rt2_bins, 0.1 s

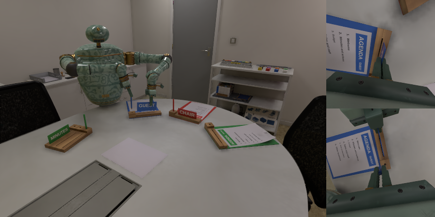R 413 170 175, 3 30 -95, 99 -11 -1, 9. L 445 310 97, 1 -7 -100, 99 -11 1, 2. Base. Camera 1713 -58 632, -86 32 -40, 35 94 0

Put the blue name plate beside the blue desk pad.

0 128 128 128 128 128 128 255 127 128 128 128 128 128 255 128 128 128
